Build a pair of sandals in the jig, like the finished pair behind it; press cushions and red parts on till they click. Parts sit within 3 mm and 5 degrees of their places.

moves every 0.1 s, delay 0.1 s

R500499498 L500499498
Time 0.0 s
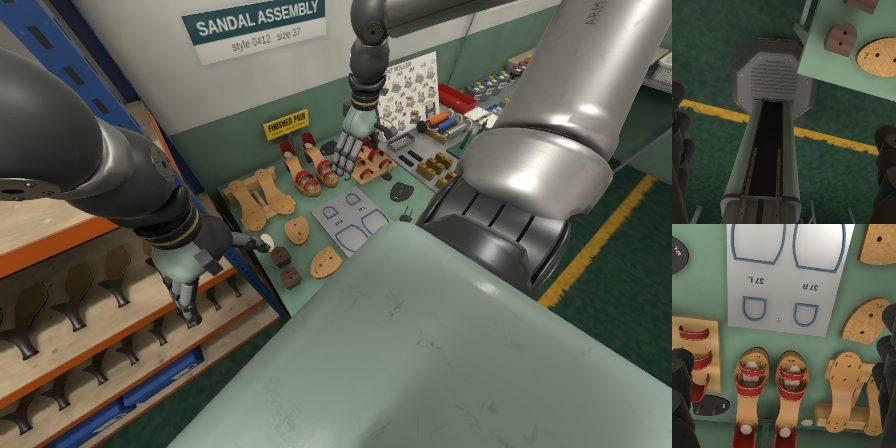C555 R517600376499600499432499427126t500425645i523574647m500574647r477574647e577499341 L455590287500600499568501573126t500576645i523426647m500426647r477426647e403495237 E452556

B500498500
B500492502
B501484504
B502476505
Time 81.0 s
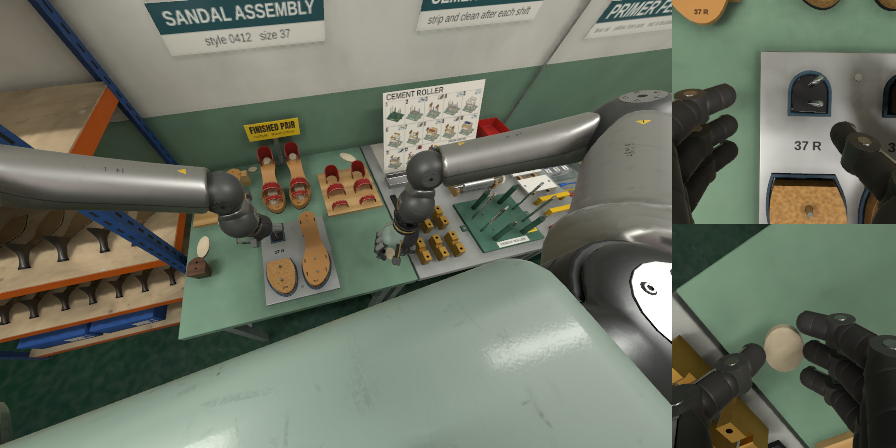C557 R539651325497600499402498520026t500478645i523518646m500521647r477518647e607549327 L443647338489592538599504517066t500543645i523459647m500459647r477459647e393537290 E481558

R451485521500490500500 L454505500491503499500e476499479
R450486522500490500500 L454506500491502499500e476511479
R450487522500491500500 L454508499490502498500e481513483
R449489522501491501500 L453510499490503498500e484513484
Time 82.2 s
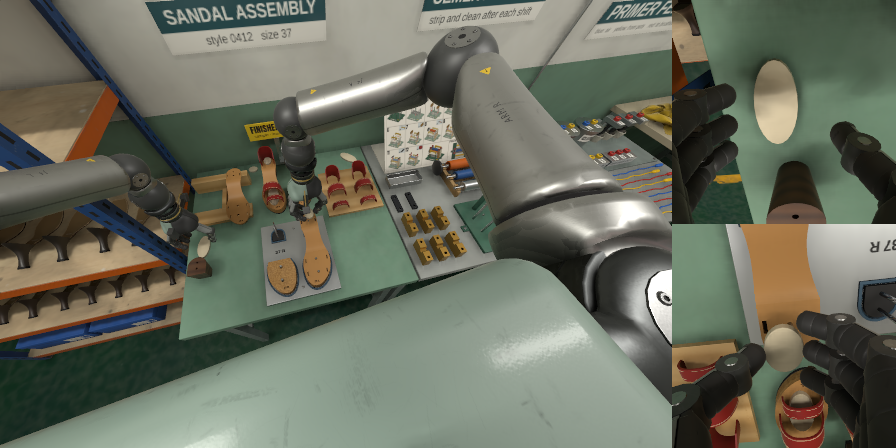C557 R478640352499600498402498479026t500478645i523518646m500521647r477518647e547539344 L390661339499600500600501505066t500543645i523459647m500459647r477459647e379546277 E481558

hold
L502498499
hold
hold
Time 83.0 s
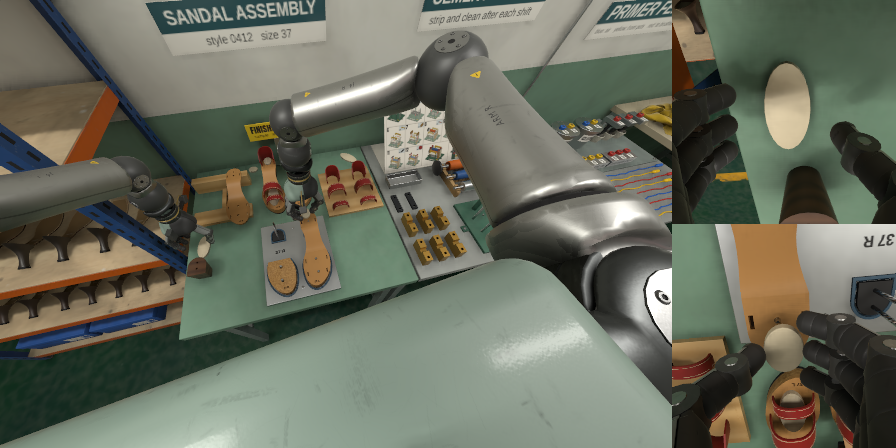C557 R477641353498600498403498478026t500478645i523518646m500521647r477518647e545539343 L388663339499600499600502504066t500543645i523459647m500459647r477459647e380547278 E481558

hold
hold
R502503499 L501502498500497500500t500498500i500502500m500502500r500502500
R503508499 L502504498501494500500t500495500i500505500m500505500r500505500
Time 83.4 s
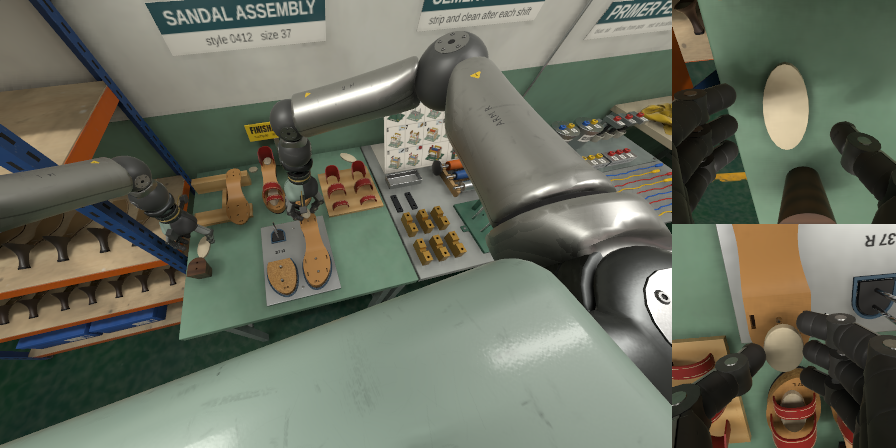C557 R477642354498600498403497478026t500478645i523518646m500521647r477518647e545540344 L388663339498600499600502504066t500543645i523459647m500459647r477459647e380547278 E481558

R503510500 L502504498501494500500
R503509500501500501500 L501502498500496500500t500495500i500505500m500505500r500505500
R502507499 L501501498t500498500i500501500m500501500r500501500
R501505499 L502502498500498500500t500497500i500502500m500502500r500502500
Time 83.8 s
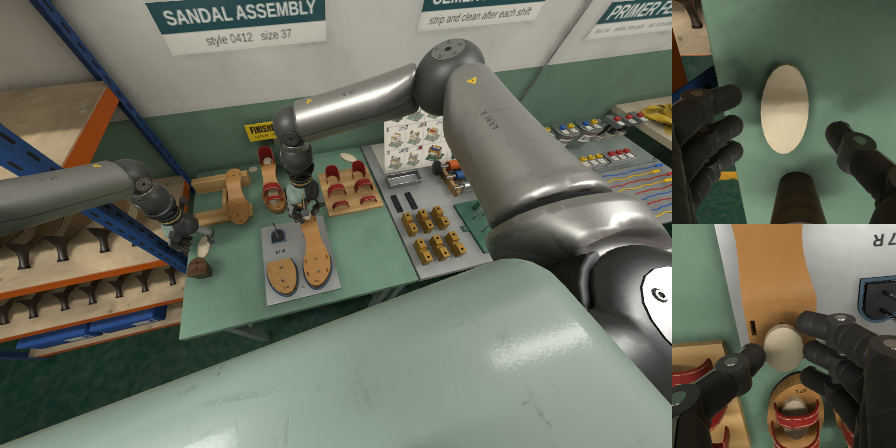C557 R477646354498600498403497478026t500478645i523518646m500521647r477518647e545542344 L389665339499600500599501512057t500539645i523464647m500464647r477463647e379549278 E481558

R501503499 L501507499500498500500i500502500r500502500
R501503499 L500512499500498500500t500497500m500502500
R501503499 L501512499t500499500m500501500
R501502499 L502510499
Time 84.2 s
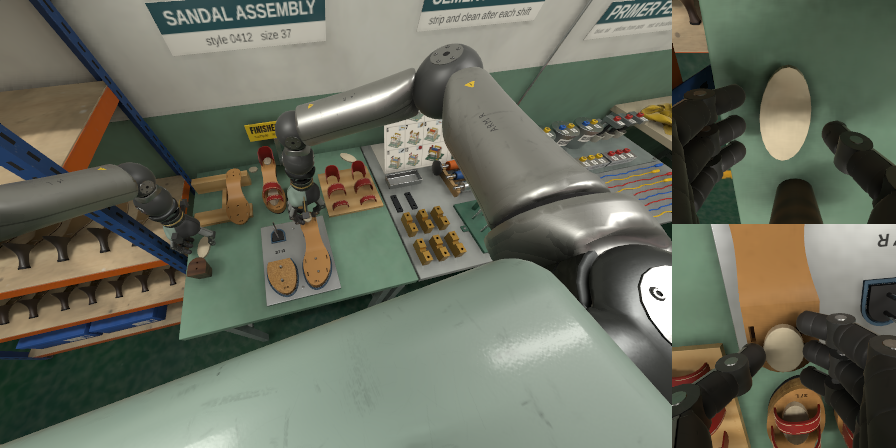C557 R477648354497600499403497478026t500478645i523518646m500521647r477518647e545543344 L389668339499600499599501515053t500536645i523465647m500465647r477465647e380551278 E481558

L501504499
R501500499
hold
hold
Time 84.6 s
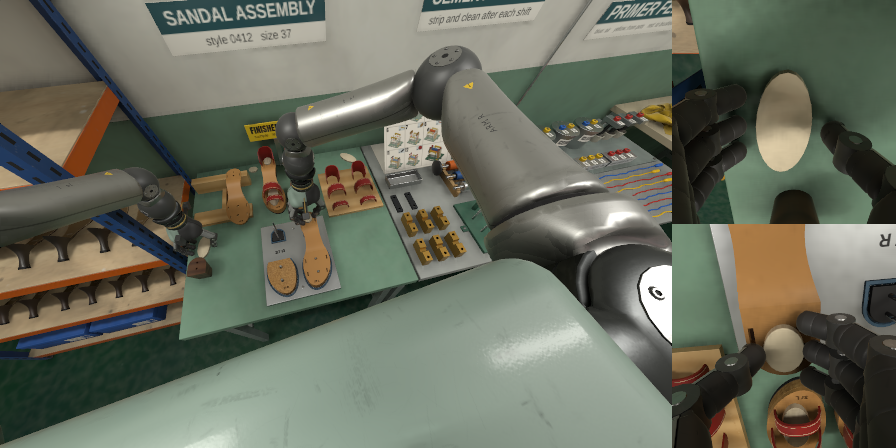C557 R477648354497600499403497478026t500478645i523518646m500521647r477518647e545544344 L389670339499600500599501515052t500536645i523466647m500466647r477465647e380553279 E481558

R501499499t500502500m500497499 Lt500498500i500502500m500502500r500502500
Rt500501500m500499500 L500500498t500495500i500505500m500505500r500506500
Rt500499500m500501500 Lt500491500i500509500m500509500r500509500
Ri500501500r500501500 Lt500489500i500511500m500511500r500511500
Rt500499500i500502500m500501500r500502500 Lt500497500i500502500m500502500r500502500
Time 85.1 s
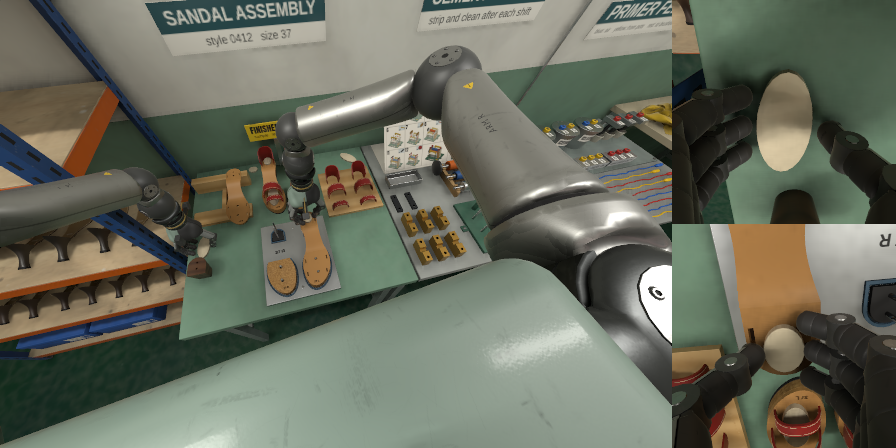C557 R477648354497600499403497478027t500477645i523518646m500522647r477518647e545544344 L389670339499600500599501515043t500532645i523472647m500471647r477471647e380553279 E481558

R500498499t500499500m500501500 Lt500496499i500501499m500501499r500501499
R498493499t500497500i500504500m500503500r500504500 Lt500496499i500501499m500502499r500501499
R494488498t500493499i500508500m500506499r500508500 Li500502500
R487491496500500499500t500490499i500511500m500508499r500511500
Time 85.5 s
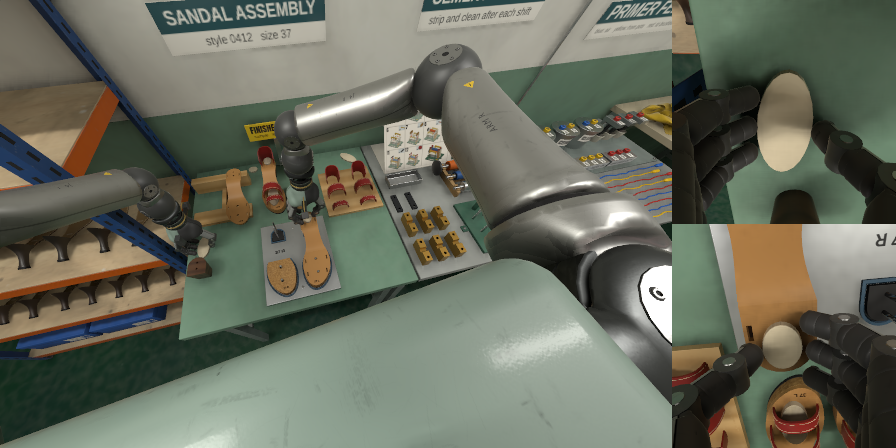C557 R476647354497600499403497478031t500475645i523521646m500524647r477521647e545543344 L389670338499600500599501515037t500528644i523475646m500474646r477475646e380553279 E481558

R480496495501500498500t500489500i500513501m500510500r500512500
R479500494t500488500i500513501m500511500r500513500
R483500495501500499500
R490503497501500499500i500506500 L500499499
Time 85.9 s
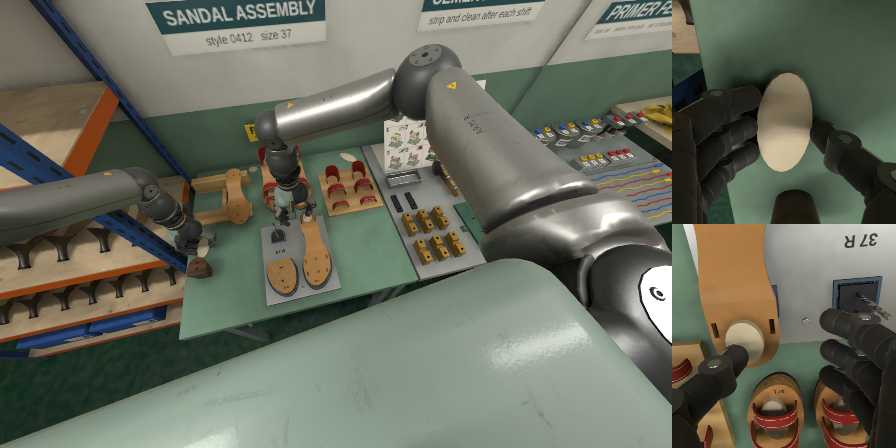C557 R469645352499600499403499478053t500464645i523535647m500535647r477535647e537543343 L389670339499600500599501515036t500528644i523476647m500474646r477475646e381553279 E481558

R497506499 L501496499
R502509500 L504490499
R502511499m500501500e496504500 L508484498
R503516499 L516482497500499501500
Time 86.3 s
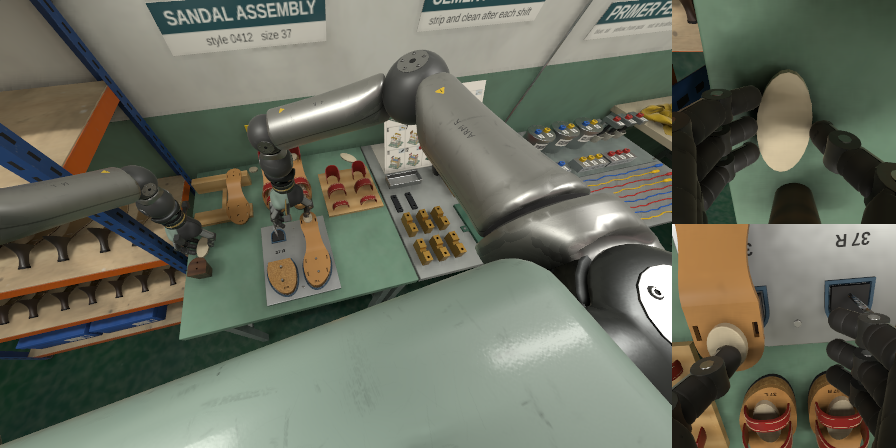C557 R467647352501600500402501478060t500460644i523539647m500538647r477538647e533544342 L389668338499600499599501515036t500528644i523476647m500474646r477475646e380552279 E481558

R503520499 L525483496
R503520499 L532486495
R503518500t500500502 L537487495
R501500502500500501500t500501503 L489505504
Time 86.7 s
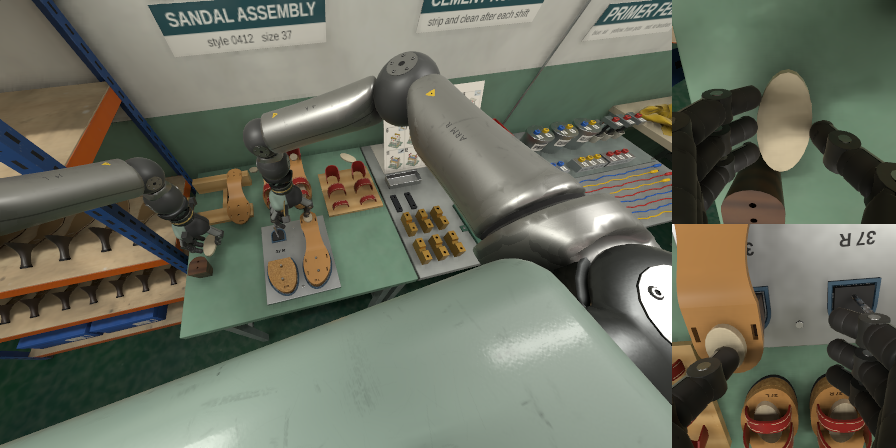C557 R466648353504600502403504478062t500459643i523539647m500539647r477538647e529544342 L400661337498600500599502516036t500527644i523476647m500474646r477475646e380548280 E481558

hold
hold
hold
Rt500502500
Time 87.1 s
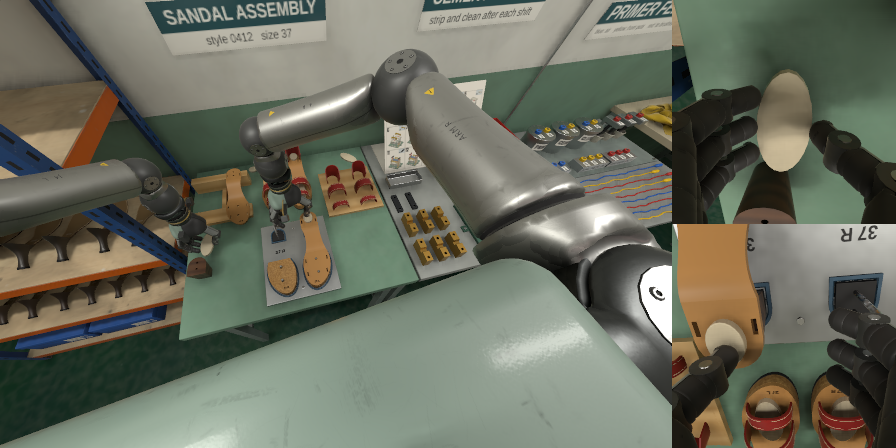C557 R467648352505600502402505478063t500458645i523539647m500539647r477538647e529543340 L396663337498600499599502516036t500527644i523476647m500474646r477475646e380548278 E481558

hold
R503502500t500502500 L502498500
R507497502 L509493498
R513493505499500502500t500501500 L518487496
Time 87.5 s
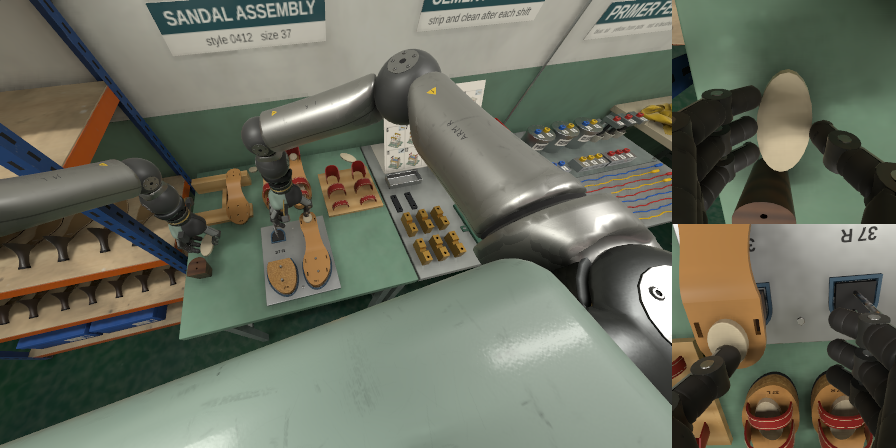C557 R467647353504600502403504478061t500460645i523539647m500539647r477538647e529544341 L396662337498600499599502516036t500527644i523476647m500474646r477475646e379548278 E481558

R522491509 L531484493
R530492512 L543484491501499500500
R536495514t500499500 L549486490
R538498516500500501500e533496505 L550488489500499500500
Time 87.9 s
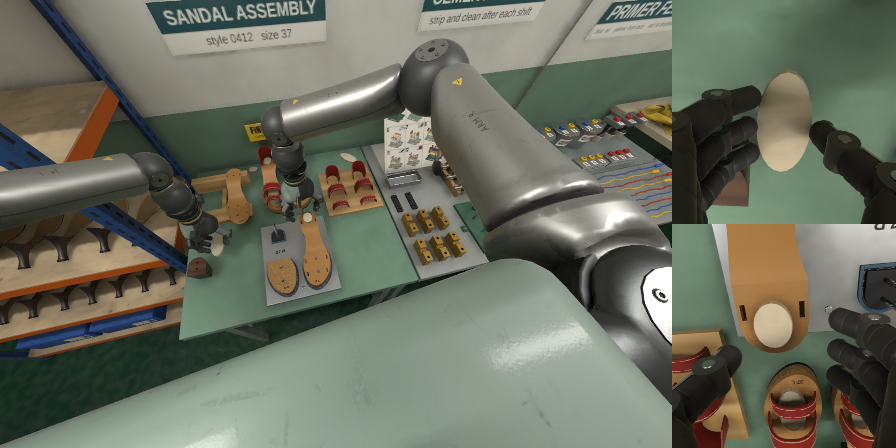C557 R477645357502600501402502478060t500460645i523539647m500539647r477538647e539541343 L410656334498600500599502517036t500527644i523476647m500474646r477475646e380545278 E481558

R538501517e530495503 L549490489
R538502517499500501500 L549492490500499500500
R538503517 L550493490
R539504517500500501500 L551492489500499500500
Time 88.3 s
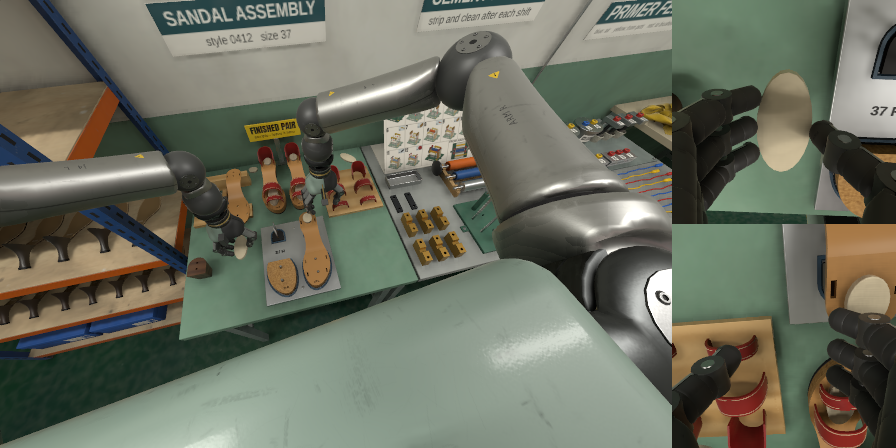C557 R492645365500600500402500478061t500460645i523539647m500539647r477538647e553540344 L431653329498600500598502518036t500527644i523476647m500474646r477475646e385544283 E481558

R539506517500500501500 L551493488e525501520
R539506517 L551494489500499500500e528500521
R538507516500499501500 L551495489500499499500e530501520
R538508516 L551496489500499499500
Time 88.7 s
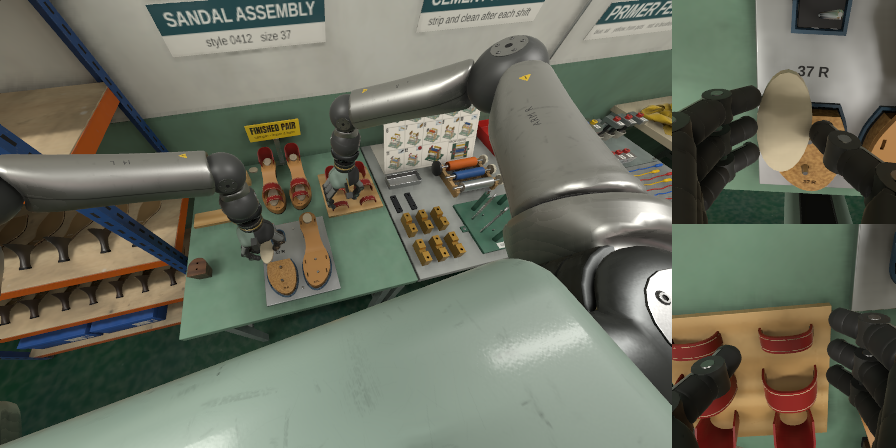C557 R509648372499600500403499478061t500460645i523539647m500539647r477538647e566541344 L453650324498600500598502519036t500527644i523476647m500474646r477475646e395544291 E481558

R536508516500500501500 L549497489500499500500
R535510515 L549498488500499500500
R533511514500500501500 L548500489
R528512512e510504498 L545503490500499500500
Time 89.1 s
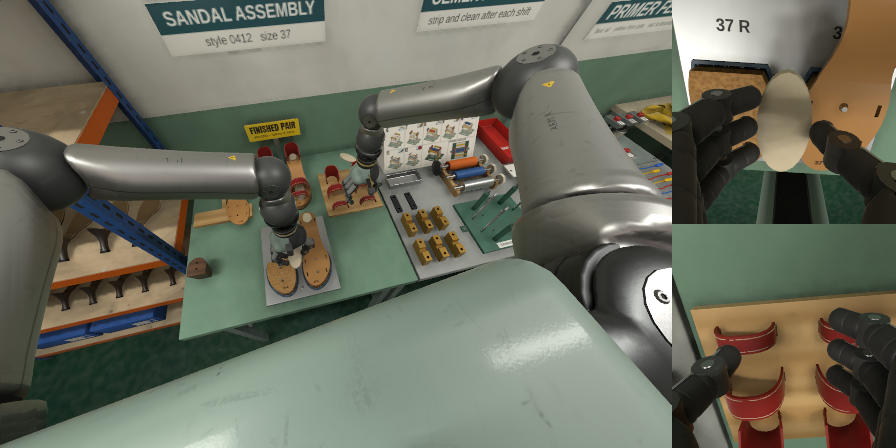C557 R524653380497600500403497477061t500460645i523539647m500539647r477538647e577543341 L474649319498600500598502521036t500527644i523476647m500474646r477475646e409546299 E481558

R521512509 L534506491
R513511506500500500500 L522508493501499499500
R506506502 L509506496
hold
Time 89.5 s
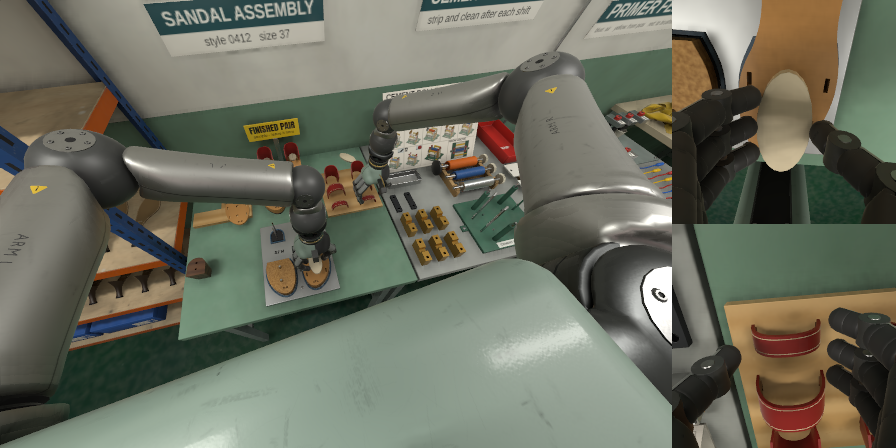C557 R532658384496600499403496477061t500460645i523539647m500539647r477538647e580545340 L487652316498600501598502522036t500527644i523476647m500474646r477475646e421550304 E481558

hold
hold
L500499499
hold
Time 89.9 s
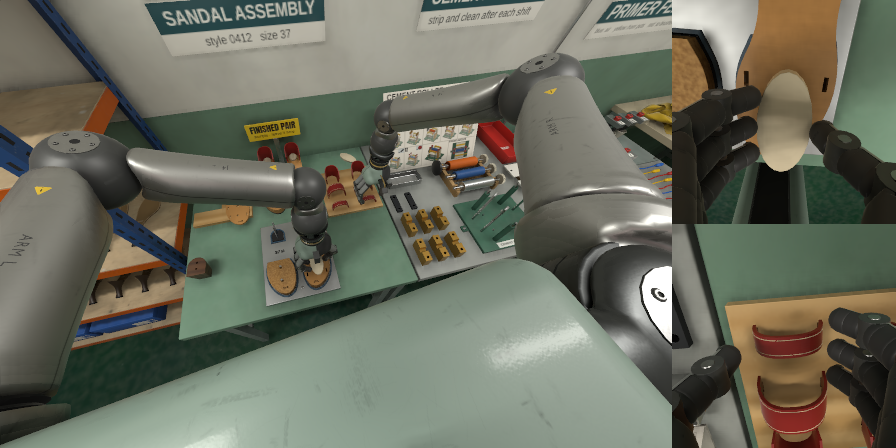C557 R533658384497600499403497477061t500460645i523539647m500539647r477538647e580545341 L487652316499600501598501522036t500527644i523476647m500474646r477475646e422550304 E481558

R499499498
R498499498
hold
hold
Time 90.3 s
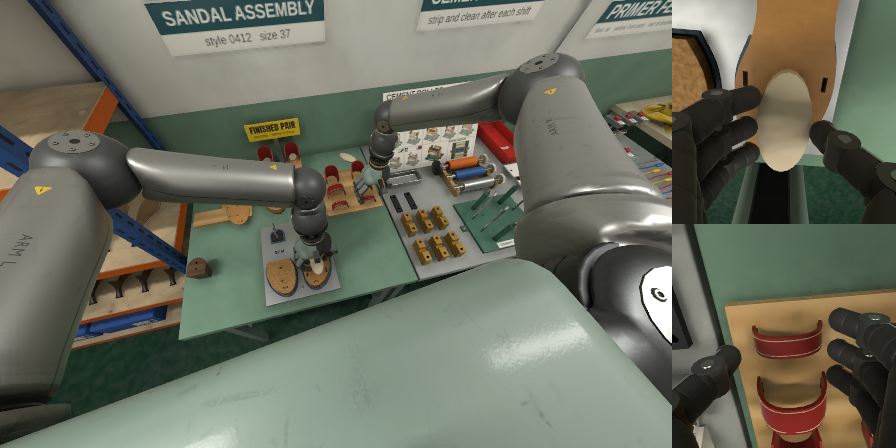C557 R532658384497600499403497477061t500460645i523539647m500539647r477538647e580545340 L487652317499600501598501522036t500527644i523476647m500474646r477475646e422550304 E481558

hold
R497504501501500499500t500498500i500502500m500502500r500503500 L499505499
R495509503501501497500 L497510500
R495512502m500502500r500502500 L497512500500501500500
R497513500 L497511500
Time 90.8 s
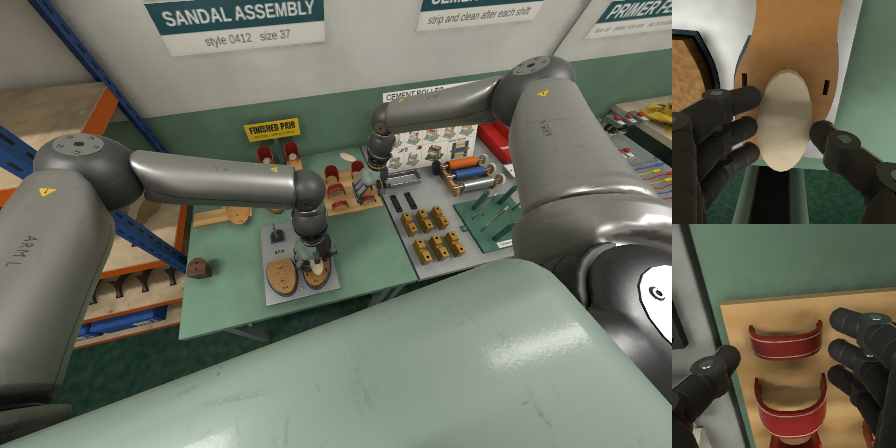C557 R531660385498600500403498478063t500459645i523540647m500540647r477540647e577546341 L487654317499600501598501522036t500527644i523476647m500474646r477475646e422552304 E481558

R500511498 L499509499
R501508498 L500506498
L500503498
R499500499 L500503498
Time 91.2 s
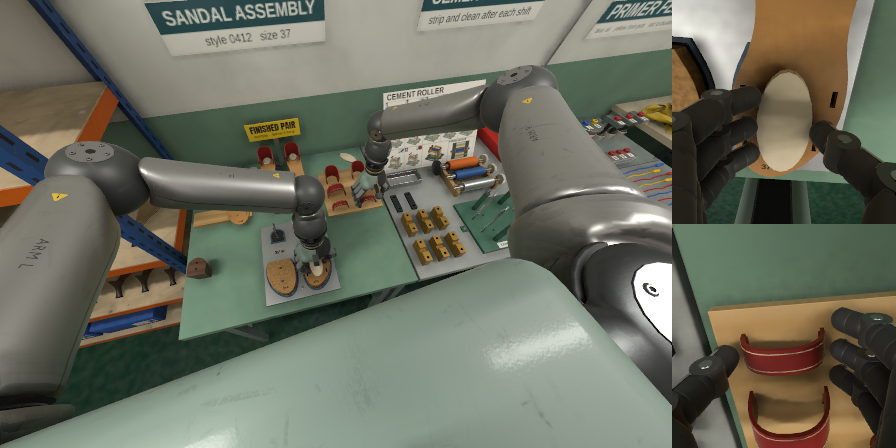C557 R531665385499600500402499478064t500458645i523540647m500540647r477541647e575550342 L487659317499600501598501521036t500527644i523476647m500474646r477475646e423554304 E481558

L499503499
R499499499 L499502499
hold
hold
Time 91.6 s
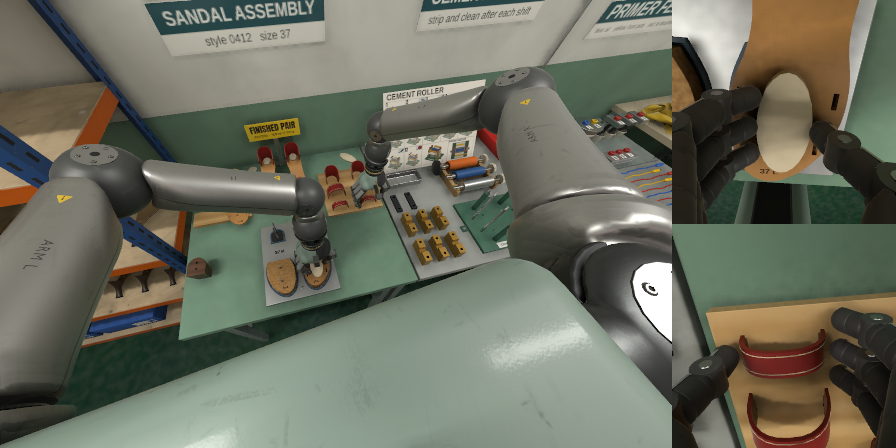C557 R531666385499600500402499478064t500458645i523540647m500540647r477541647e575550342 L487660317499600501598501521036t500527644i523476647m500473646r477475646e423555304 E481558

R500500499t500503500i500497500m500497500r500496500 Lt500499500m500502500
Rt500505500i500495500m500495500r500495500 Lt500501500m500501500
R499500498r500495500 L499499499i500499500m500499500r500499500
Rt500501500i500499500m500499500r500499500 Lt500501500
Rt500504499i500499500m500498500r500498500 Lt500501500i500498500m500498500r500498500
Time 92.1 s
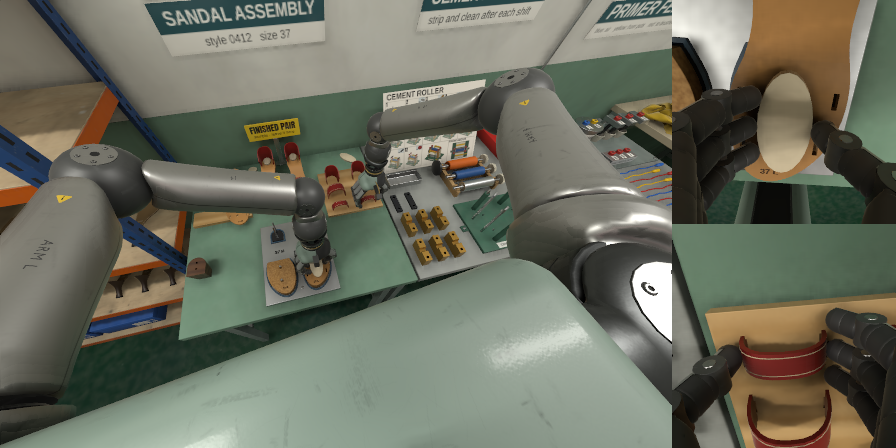C557 R531666385499600500402499478058t500461645i523536647m500537647r477536647e575550342 L486660317499600501598501521038t500529645i523475647m500473647r477475646e423555304 E481558

R500499499t500508498i500497499m500496499r500497499 L499498498t500502500i500498500m500498500r500498500
Rt500511498i500495499m500494499r500495499 L496491497t500505500i500494500m500495500r500494500
Rm500493499 L491485496t500506500i500493500r500494500
R499497498t500511499i500495500m500490499r500495500 L483488494500500499500t500504500r500495500
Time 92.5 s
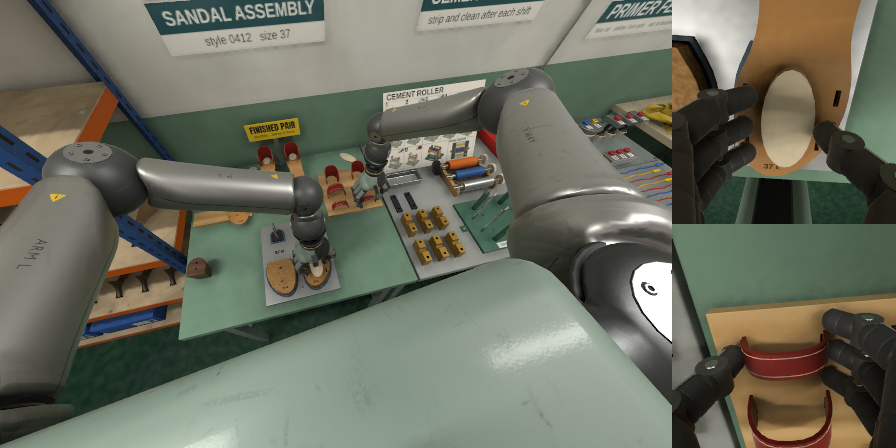C557 R531666385499600500402499478056t500464644i523533646m500538646r477533646e575550342 L485657317499600501598501521044t500531645i523472647m500470647r477471646e422554303 E481558

R498495498 L479496492m500498500r500497500
R497490497t500508499m500491499 L484503494
R495485494t500506499i500501500m500492499r500500501 L494507497
R492483489t500504499m500494499r500502500 L499510499
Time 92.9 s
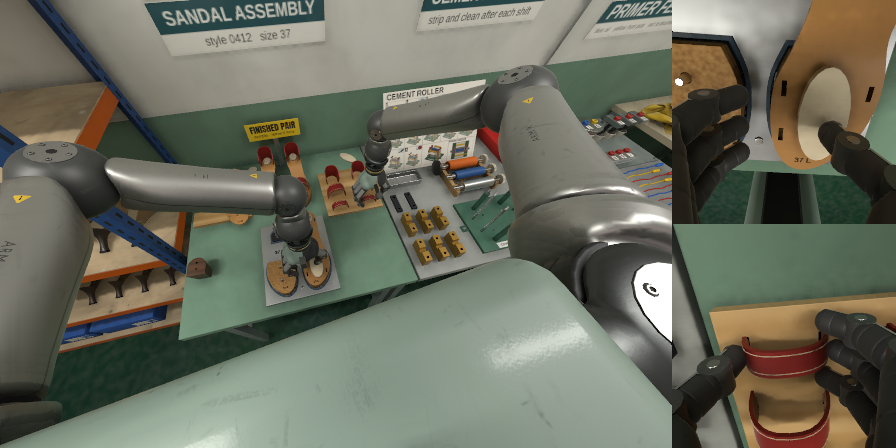C557 R531664384500600500402500478054t500465645i523530646m500537647r477529646e576549342 L479657315500600501598500521049t500534644i523467647m500467647r477468646e415552301 E481558

R489485483i500503500m500497500 L500511499
R484486477t500503500r500502500 L498513498t500502501
R481488472t500501501i500503501m500502501r500503501e499491500 L497518498
R478490470 L496517498t500505503
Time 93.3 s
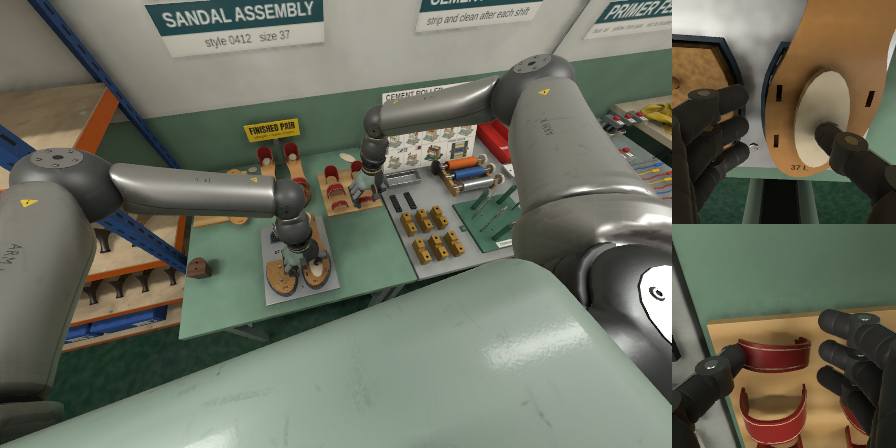C557 R526657378500600501402500478051t500463645i523532646m500532646r477531646e577546342 L479659316501600502598498521046t500531643i523467647m500467647r477468646e413554302 E481558

R477492469499499501500t500502500r500502500 L495515497t500506503
R479493468499500501500t500501500 L496508497t500507504
R480492468 L496500497t500507504
R481492468500500501500 L498494498t500506504
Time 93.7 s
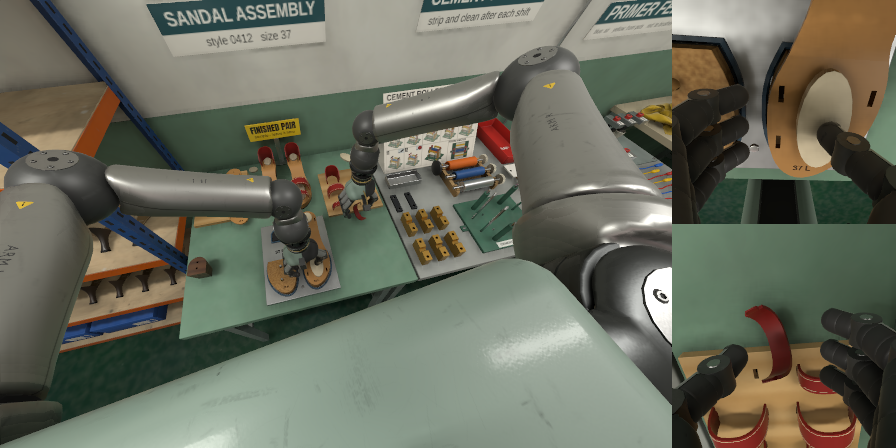C557 R518654364499600500402499478051t500465645i523534647m500534647r477533647e578543342 L479659316503600501598497521048t500533644i523467647m500467647r477468646e413555301 E481558

R480492467 L498489498t500505503
R480492465 L493484498t500502501
R479493465e486498504 L483483497t500498499
R479495466499500501500e482499503 L469486497t500496498
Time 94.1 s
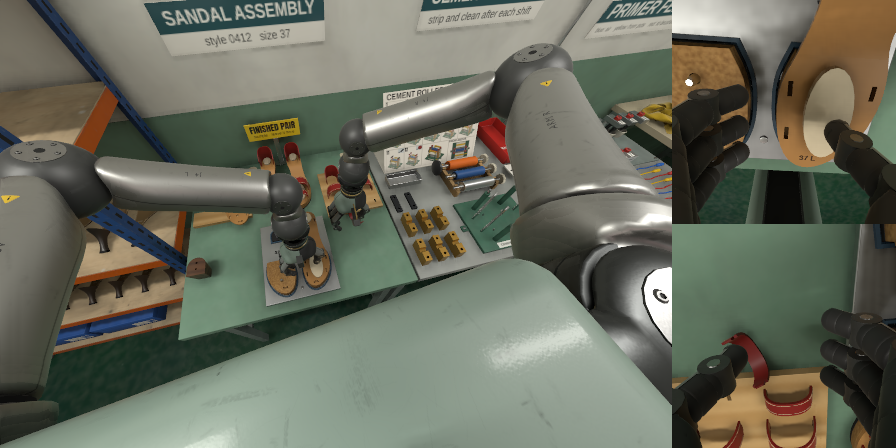C557 R509651349498600500402498478051t500465645i523534647m500534647r477534646e575543342 L477654315500600501598500521053t500539647i523467647m500467647r477468646e412552301 E481558

R478496466 L457488498
R479496467 L451491497
R479495467 L450491497
R481498467 L451494496e463488474
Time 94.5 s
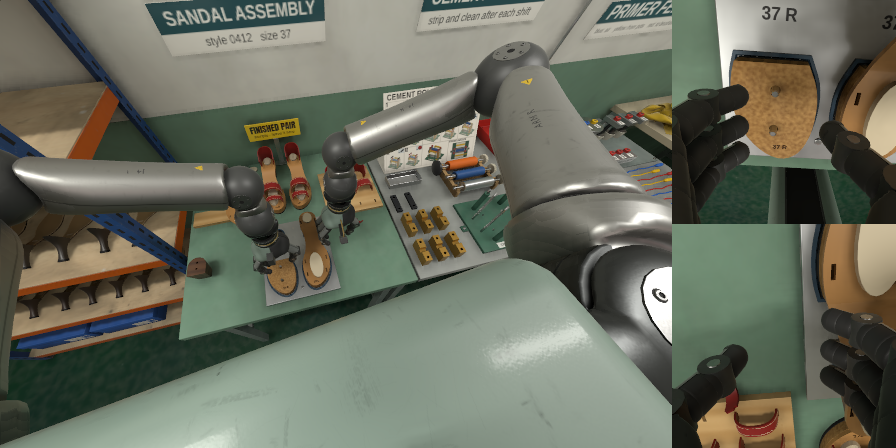C557 R500649336497600500402497478051t500465645i523534647m500534647r477534646e568543343 L459649314500600501598500521050t500535645i523467647m500467647r477468646e398546294 E481558

R481498467 L450495497
R481499467500500501500 L450496498
R481501468 L450497497499500500500
R483502472e475503500 L450498497
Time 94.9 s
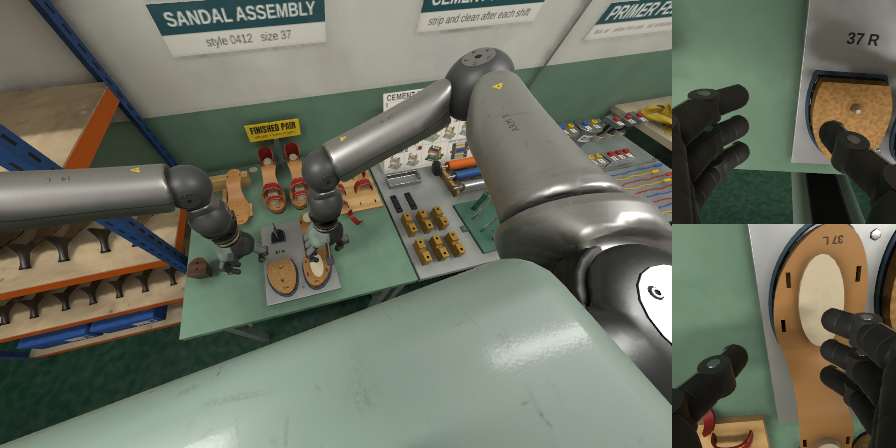C557 R492649322497600500402497478051t500465645i523534647m500534647r477534646e557545345 L437648314500600501598500521049t500535645i523467647m500467647r477468646e383542282 E481558

R486504476 L450500497
R489506481 L450501497
R492506485 L450501497
R496504492 L453503498e486497477
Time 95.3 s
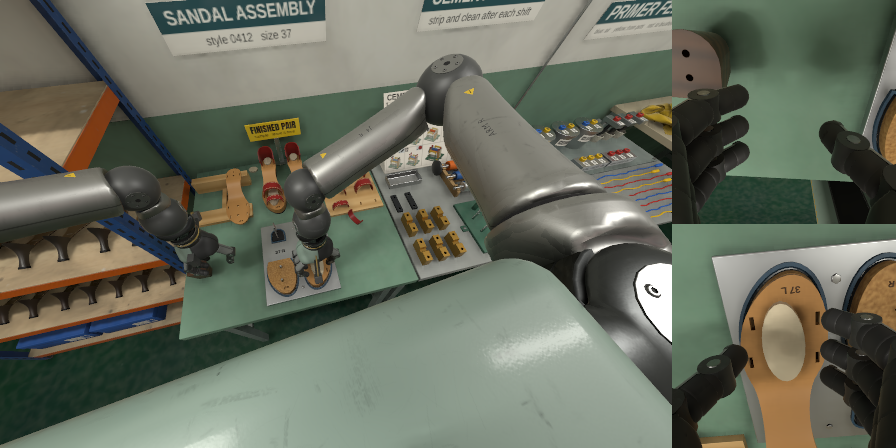C557 R487651312497600499402497478051t500465645i523534647m500534647r477534646e547546344 L415648313500600500598500521049t500535645i523467647m500467647r477468646e372541268 E481558

L456506498e488500479
L468509498e493504487
L479511498
L491505500
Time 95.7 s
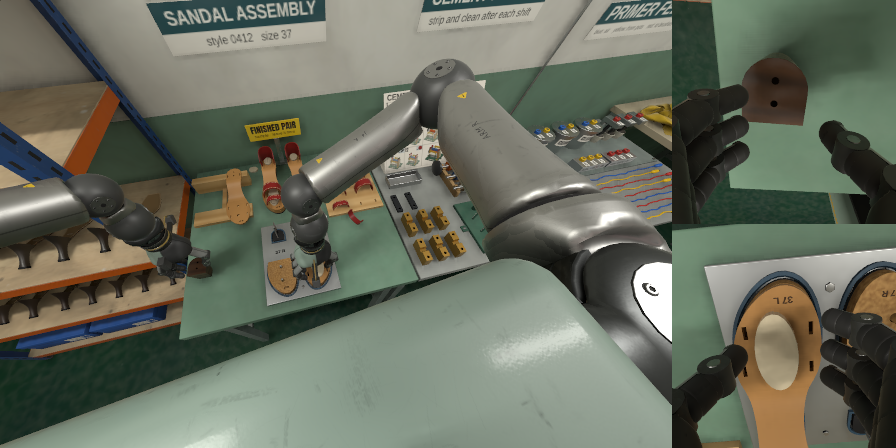C557 R486652311497600499402497478051t500465645i523534647m500534647r477534646e545548344 L398651313500600500598500521049t500535645i523467647m500467647r477468646e366541258 E481558

L498501499
hold
hold
hold
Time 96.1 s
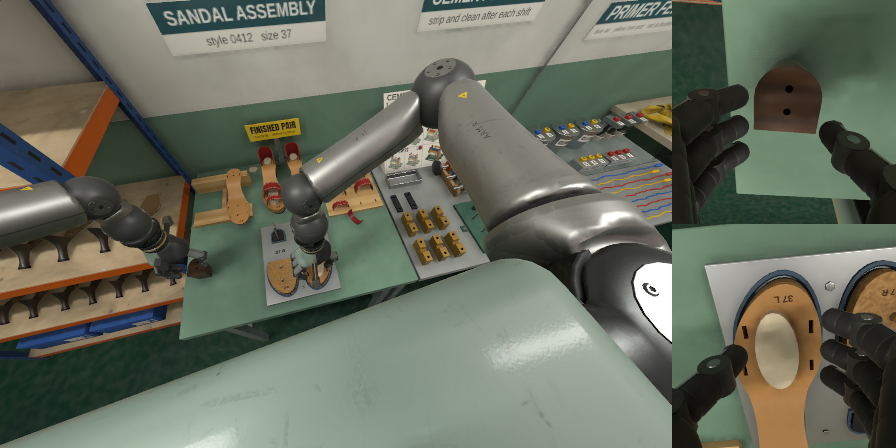C557 R486652311497600499402497478051t500465645i523534647m500534647r477534646e545548344 L396652313500600500598500521049t500535645i523467647m500467647r477468646e366542257 E481558

hold
R502500499 L502499499
hold
hold
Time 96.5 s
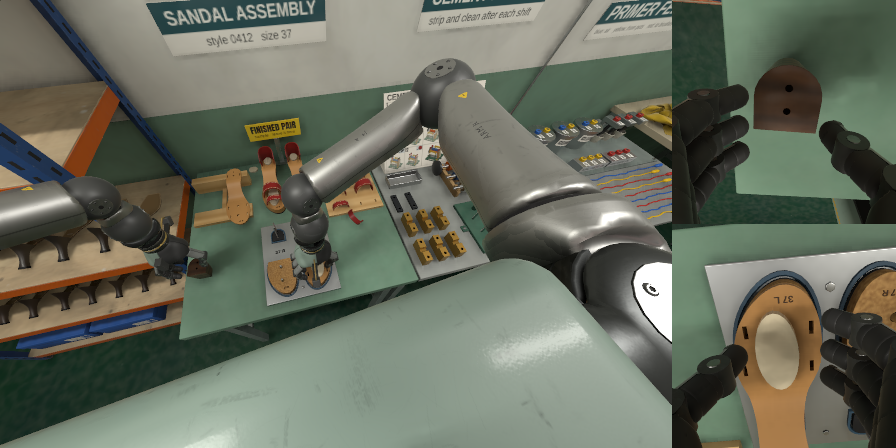C557 R486652311497600499403497478051t500465645i523534647m500534647r477534646e545548344 L397652313500600500598500521049t500535645i523467647m500467647r477468646e366542257 E481558

L502499500
hold
hold
hold
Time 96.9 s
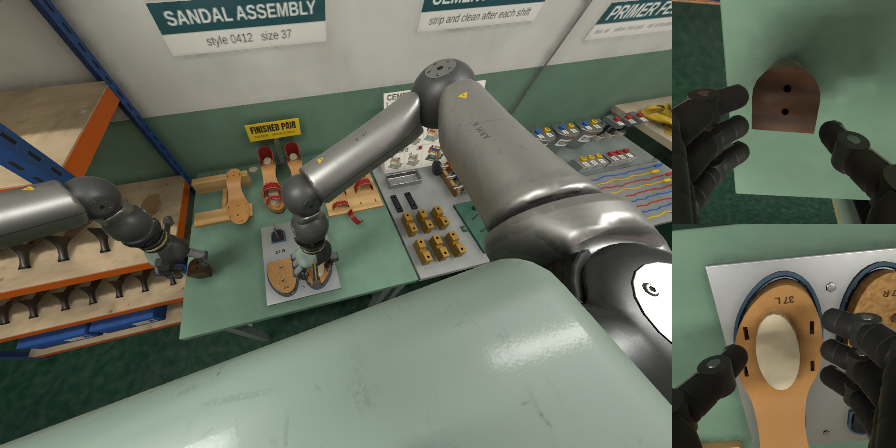C557 R486652311497600499402497478051t500465645i523534647m500534647r477534646e545548344 L397652313500600500598500521049t500535645i523467647m500467647r477468646e366542258 E481558

hold
R507492507500501501500t500498500i500501500m500502500r500502500
R514485516t500495500i500505500m500505500r500505500
R524484527500503500500t500491500i500508500m500509500r500509500
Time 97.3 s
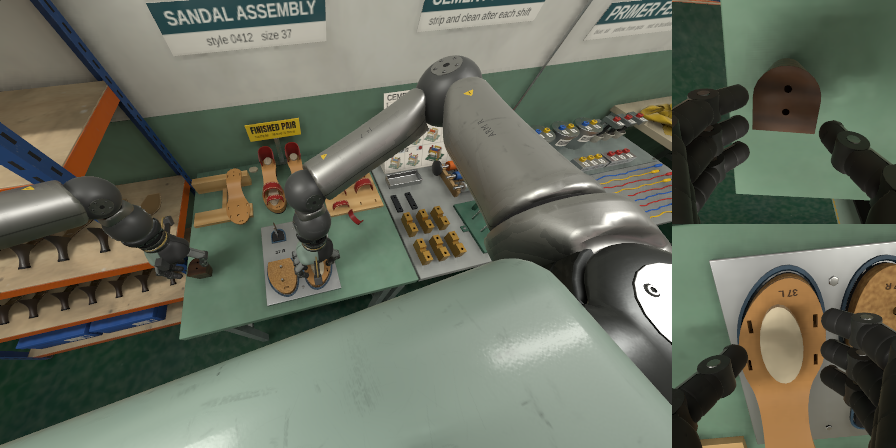C557 R488650314496600499402496479052t500464645i523534647m500534647r477534646e547547344 L397652313500600500598500521049t500535645i523467647m500467647r477468646e366542258 E481558

R532488536500504499500t500489500i500511500m500511500r500511500
R535492541500504499500t500488500i500512500m500512500r500512500e546489498
R536495544500504499500t500487500i500512500m500512500r500512500e542491495 L501499499
R536499543500505499500e540494494
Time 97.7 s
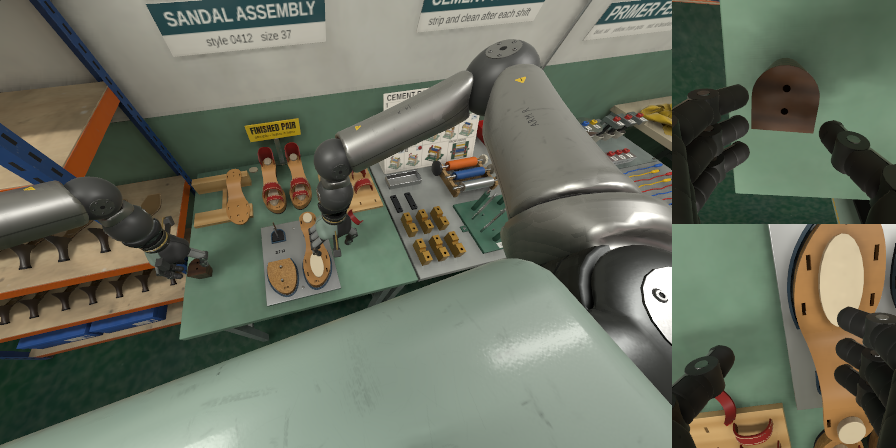C557 R500646330497600499401497484075t500453645i523546647m500546647r477546647e565542344 L397653313500600500598500521049t500535645i523467647m500467647r477468646e365543258 E481558

R535502542500505500500e536499492
R535504542501505500500e530500492
R533508538501504499500
R525511530501503499500
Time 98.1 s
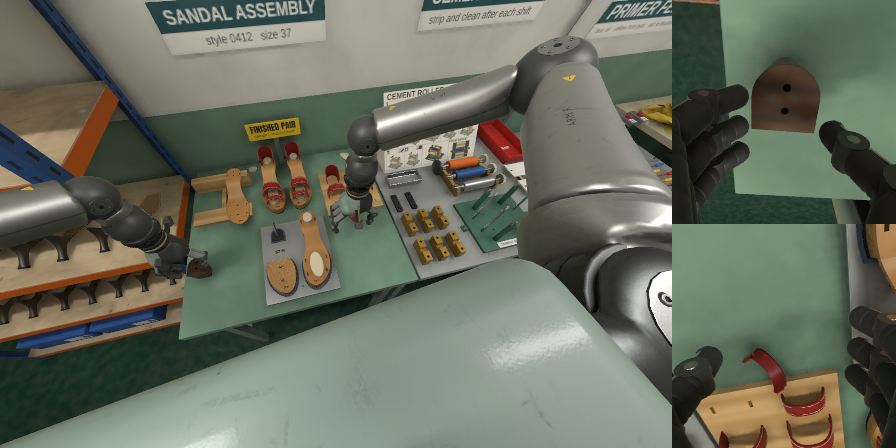C557 R515647348497600500400497491089t500446645i523552647m500553647r477553647e581540341 L397652313500600500598500521049t500535645i523467647m500467647r477468646e365542257 E481558

R516514518
R508509508500501500500
hold
R500499499
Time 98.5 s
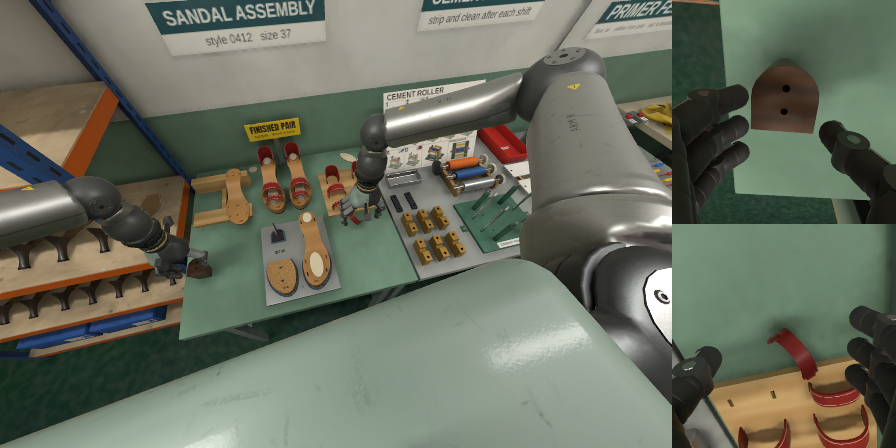C557 R521651355497600499400497494089t500445645i523552647m500553647r477553647e585543339 L397652313500600500598500521049t500535645i523467647m500467647r477468646e365542257 E481558

hold
hold
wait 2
R499499499
hold
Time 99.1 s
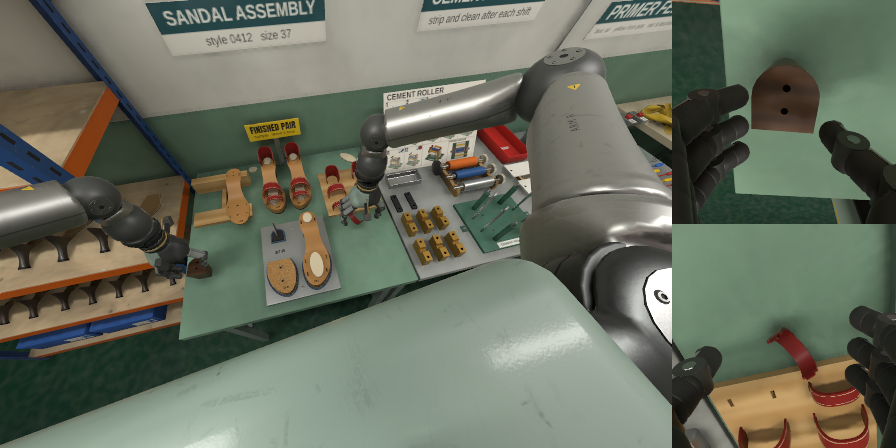C557 R521651355497600500400497494089t500445645i523552647m500553647r477553647e585543339 L397652313500600500598500521049t500535645i523467647m500467647r477468646e365542257 E481558

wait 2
Rt500499500i500503500m500501500r500503500
Rt500493501i500515499m500506501r500516499
Rt500486501i500528495m500514501r500530494
Rt500482500i500538488m500518500r500539488
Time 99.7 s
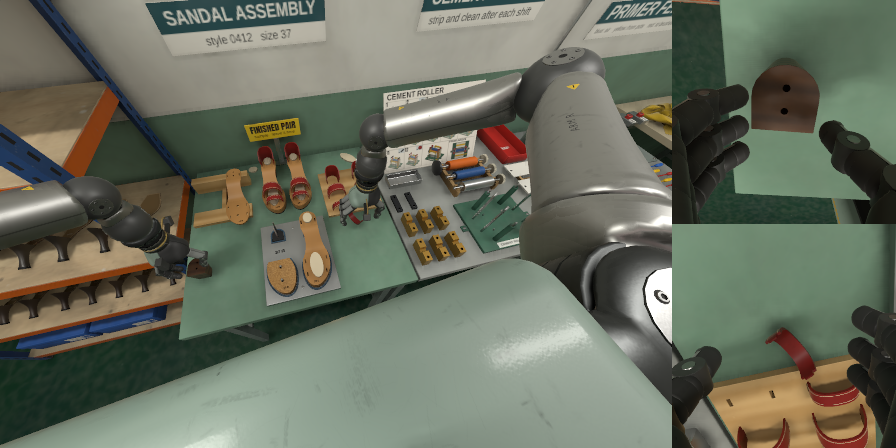C557 R521651355497600500400497494092t500444646i523556647m500554647r477557647e585543339 L397652313500600500598500521049t500535645i523467647m500467647r477468646e365542257 E481558

Rt500488500i500534485m500515499r500534485
Rt500490499i500524486r500522487
Rt500495499
hold
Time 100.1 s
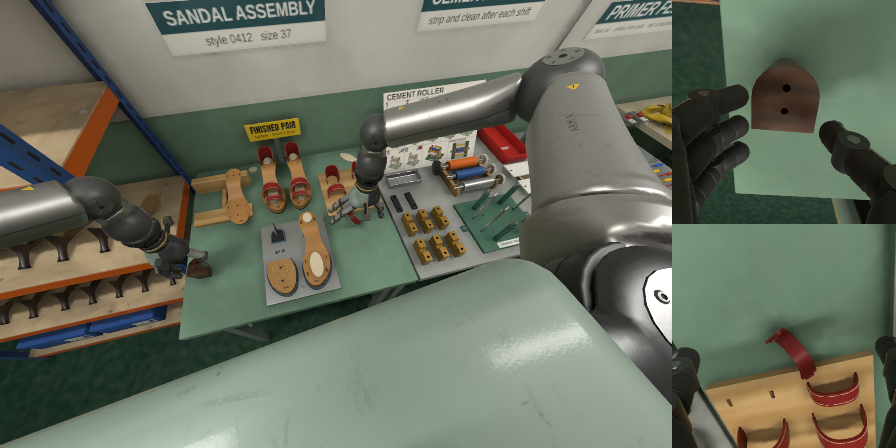C557 R521651355497600500400497494126t500428646i523597634m500574647r477599632e585543339 L397652313500600500598500521049t500535645i523467647m500467647r477468646e365542257 E481558

Rr500503497
R500496500501496499500t500503500i500501499m500496500r500503498
R500491501502489497500t500506500m500493500
R499490501504480495500t500509500m500490500
